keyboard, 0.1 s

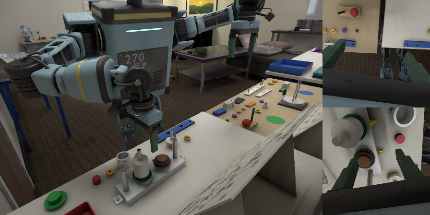R -61 350 466, 0 100 0, -65 0 76, 70. L 325 148 781, 0 100 0, -86 0 -51, 110. Base. Camera 462, -2 45 90, 100 4 0

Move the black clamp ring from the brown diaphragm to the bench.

R> d14 f11 s3
